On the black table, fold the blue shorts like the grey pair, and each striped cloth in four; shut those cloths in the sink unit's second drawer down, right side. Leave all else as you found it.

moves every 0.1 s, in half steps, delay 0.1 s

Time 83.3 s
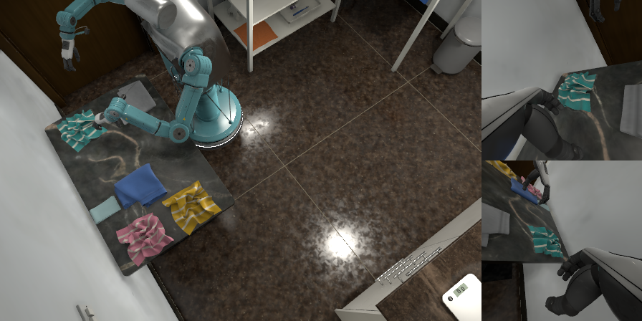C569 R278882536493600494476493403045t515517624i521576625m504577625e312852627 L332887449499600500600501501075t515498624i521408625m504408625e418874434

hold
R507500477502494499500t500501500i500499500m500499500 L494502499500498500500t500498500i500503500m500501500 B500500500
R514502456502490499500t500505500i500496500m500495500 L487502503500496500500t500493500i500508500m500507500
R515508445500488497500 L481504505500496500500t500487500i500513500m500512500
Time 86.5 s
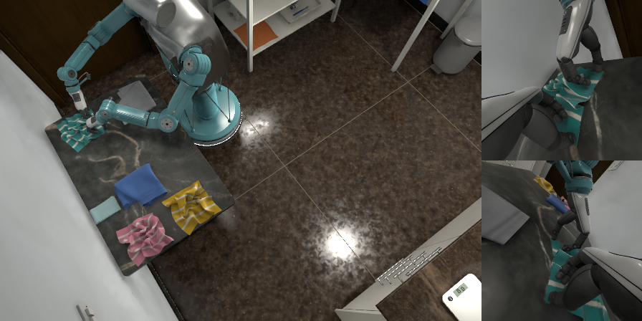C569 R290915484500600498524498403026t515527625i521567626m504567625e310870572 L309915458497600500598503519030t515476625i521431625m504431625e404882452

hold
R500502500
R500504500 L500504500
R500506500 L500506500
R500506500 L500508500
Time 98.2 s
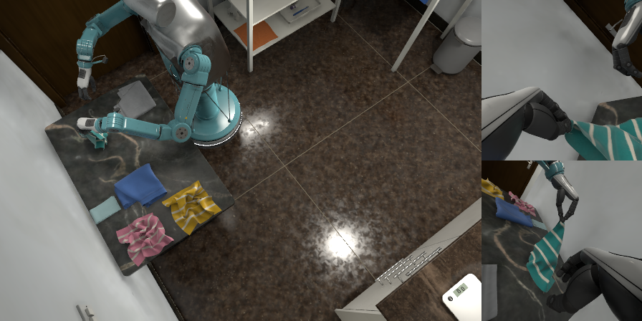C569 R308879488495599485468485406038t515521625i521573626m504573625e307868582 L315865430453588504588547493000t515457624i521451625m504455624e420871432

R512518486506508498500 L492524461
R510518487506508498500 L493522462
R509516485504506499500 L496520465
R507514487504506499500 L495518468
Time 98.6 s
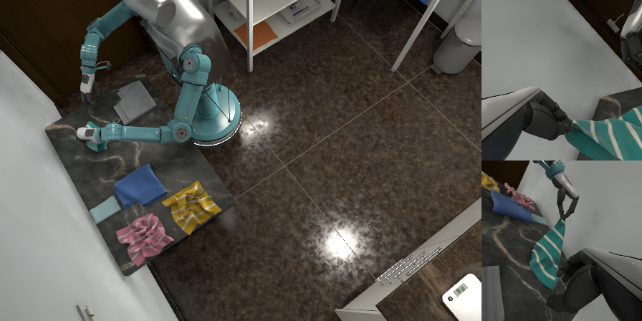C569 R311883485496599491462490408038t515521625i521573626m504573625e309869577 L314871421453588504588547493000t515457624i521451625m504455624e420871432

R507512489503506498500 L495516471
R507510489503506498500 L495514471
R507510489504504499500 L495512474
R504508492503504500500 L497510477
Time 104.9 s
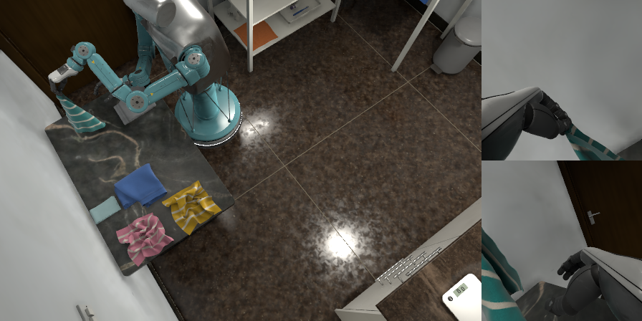C569 R316887490437537431423483561049t515515625i521579626m504579625e361904574 L299827459464587466563550559000t515453623i522449626m504457624e380838452

hold
R500500500
hold
hold
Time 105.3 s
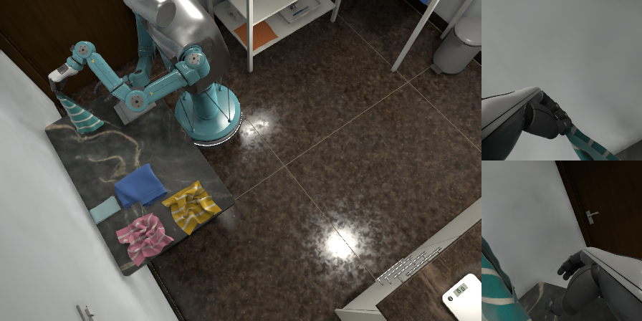C569 R316887490437537432423483562049t515515625i521579626m504579625e362904573 L299827459464587465563550560000t515453623i522449626m504457624e380838452

hold
hold
hold
hold
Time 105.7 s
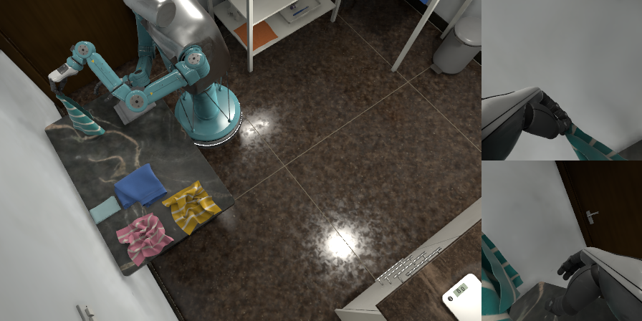C569 R316887490437537432423483562049t515515625i521579626m504579625e361904573 L299827459464587465563550560000t515453623i522449626m504457624e380838452

hold
hold
hold
hold
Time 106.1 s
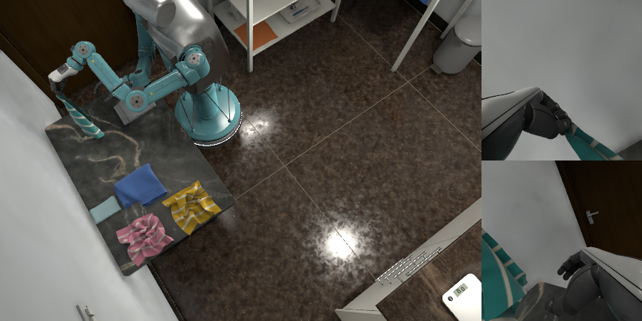C569 R316887490437537432423483562049t515515625i521579626m504579625e361904573 L299827459464587465563550560000t515453623i522449626m504457624e380838452

hold
hold
hold
hold
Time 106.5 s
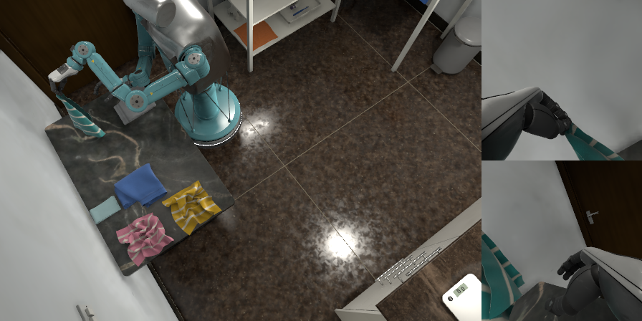C569 R316887490437537432423483562049t515515625i521579626m504579625e361904573 L299827459464587465563550560000t515453623i522449626m504457624e380838452

hold
hold
hold
hold
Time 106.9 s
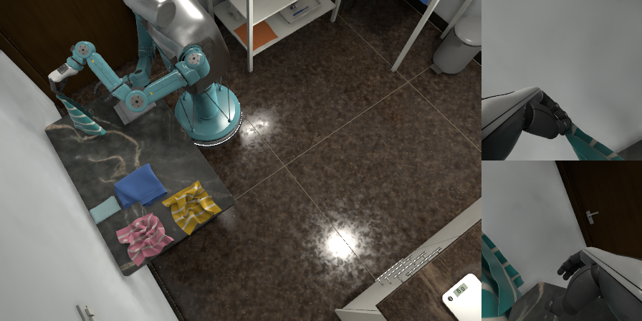C569 R316887490437537432423483562049t515515625i521579626m504579625e361904573 L299827459464587465563550560000t515453623i522449626m504457624e380838452

hold
hold
hold
hold
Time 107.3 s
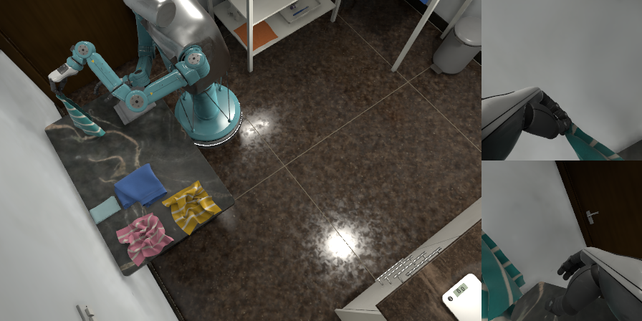C569 R316887490437537432423483562049t515515625i521579626m504579625e361904573 L299827459464587465563550560000t515453623i522449626m504457624e380838452

hold
hold
hold
hold
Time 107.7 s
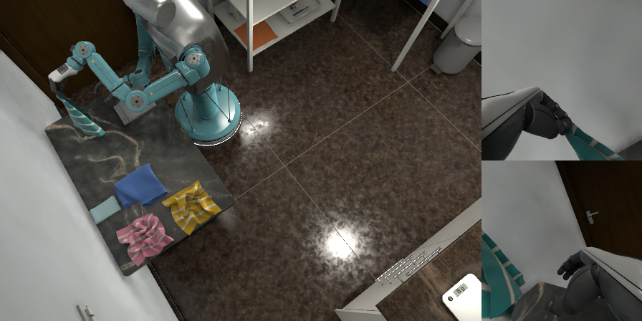C569 R316887490437537432423483562049t515515625i521579626m504579625e361904573 L299827459464587465563550560000t515453623i522449626m504457624e380838452

hold
hold
hold
hold
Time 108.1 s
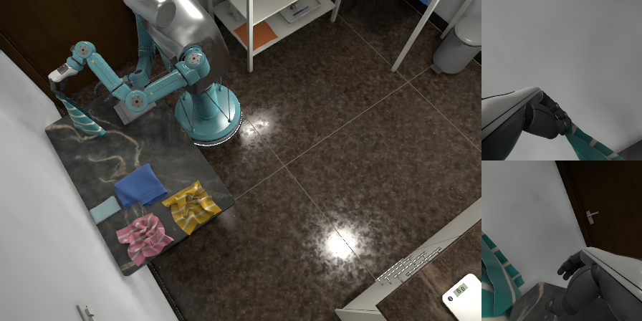C569 R316887490437537432423483562049t515515625i521579626m504579625e361904573 L299827459464587465563550560000t515453623i522449626m504457624e380838452

hold
hold
hold
hold
hold
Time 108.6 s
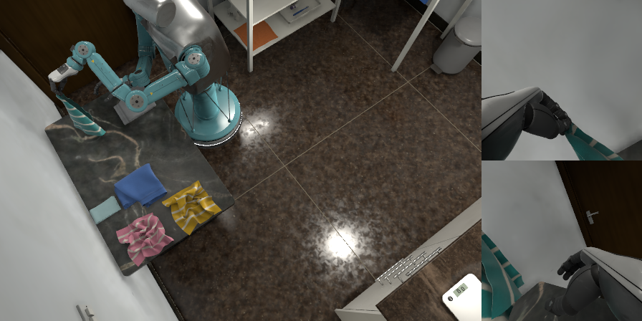C569 R316887490437537432423483562049t515515625i521579626m504579625e361904573 L299827459464587465563550560000t515453623i522449626m504457624e380838452

hold
hold
hold
hold
R483494498493496498500t500505500i500496500m500497500
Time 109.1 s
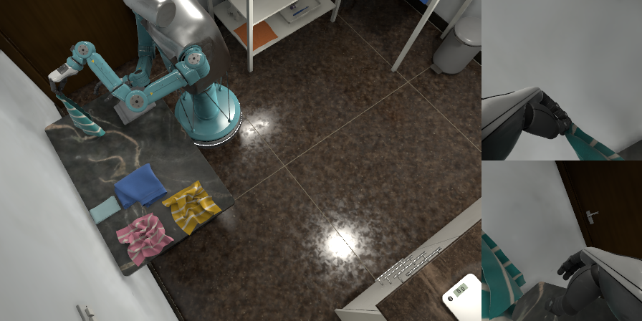C569 R316887490437537432423483562049t515515625i521579626m504579625e361904573 L299827459464587465563550560000t515453623i522449626m504457624e380838452

R465490494488492494500t500508500i500494500m500495500e472496509
R454490490485488494500i500494500m500495500
R451492485482486494500i500494500m500495500
R447492481480486490500t501503499i500496499m500498499
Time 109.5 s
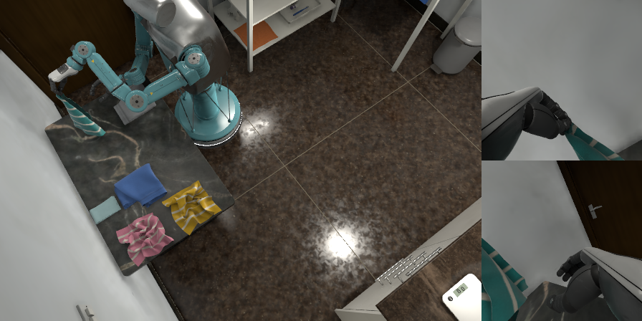C569 R310886489442534426420490559038t515521625i521574626m504575625e357904575 L299827459464587465563550560000t515453623i522449626m504457624e380838452

R446494479477484490500t501510498i500492498m500496499
R449498477478484492500t500501500i500499500m500498500e463492511
R455500472479486493500t500498500e465490504
R464504467488490494500
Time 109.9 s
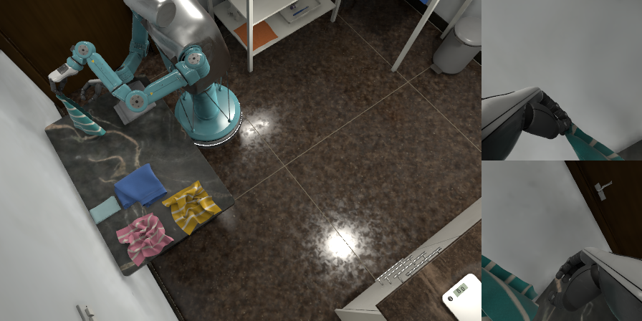C569 R299884484453524415413504549026t516528624i521567625m504571625e350902577 L299827459464587465563550560000t515453623i522449626m504457624e380838452

R475506464
R483508462
R487508467
R492506481
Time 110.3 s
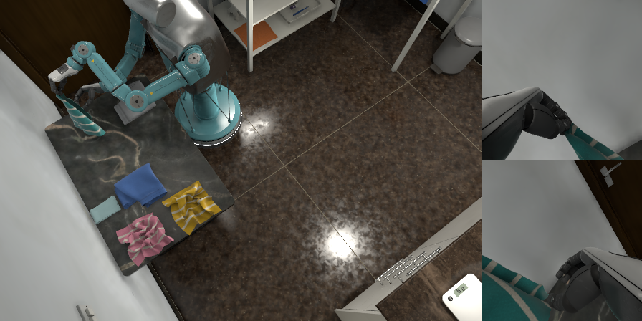C569 R293885476457521412411509545032t515523624i521570626m504571625e346900573 L299827459464587465563550560000t515453623i522449626m504457624e380838452

R498502494
hold
hold
hold
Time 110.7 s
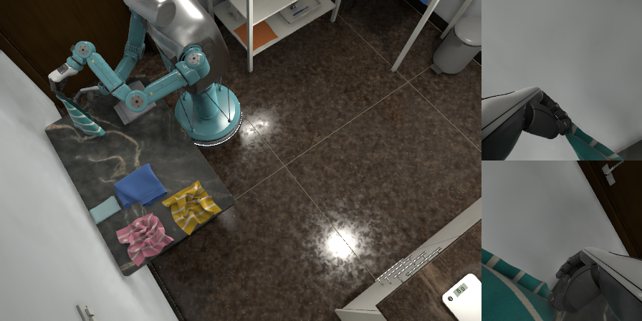C569 R292886473457521412411509545032t515523624i521570626m504571625e346900571 L299827459464587465563550560000t515453623i522449626m504457624e380838452

hold
hold
hold
R498502494
R494502489
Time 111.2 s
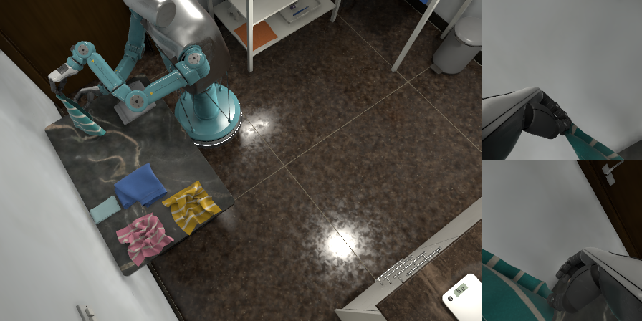C569 R292886473457521412411509545032t515523624i521570626m504571625e346900571 L299827459464587465563550560000t515453623i522449626m504457624e380838452

R493502485
R491502482
R488502479498502501500
R488504479e491490479
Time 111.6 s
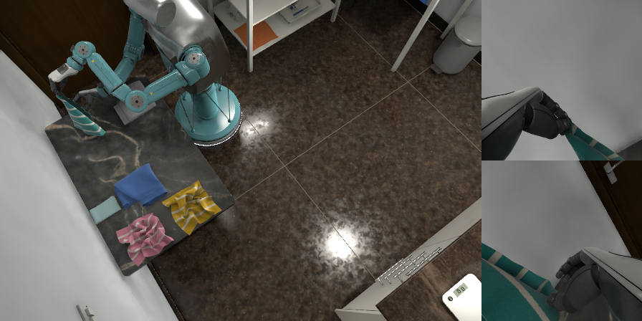C569 R291886470457521412411508545032t515523624i521570626m504571625e346899568 L299827459464587465563550560000t515453623i522449626m504457624e380838452

R491504479
R491502479
R492502483
R493502488
